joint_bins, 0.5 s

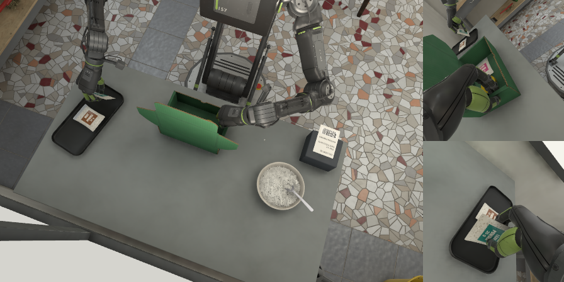R joints 63 69 -60 102 56 -68 45, 532 -384 68, 1 0 -100, 98 -19 1, 8, tips 14 32 123, 22 55 124, 8 57 124, -10 43 56, -22 42 51. L joints 56 35 -43 97 89 -89 -41, 462 110 78, 0 -1 -100, 1 100 -1, 4, tips 15 -36 124, 23 -55 126, 6 -56 125, -10 -43 56, -22 -42 51. Torso joints 331. Base. Camera 893 154 1134, -30 -7 -95, -34 94 4

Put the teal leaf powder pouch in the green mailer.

144 114 137 184 129 74 167 0 129 130 127 128 127 128 128 126 127 128 128 128 128 128 128 128 128 128 128 128 128 128 0 128 128 128 128 128 128 128 128 128 128 128 128 128 128 128 128 128 128 128
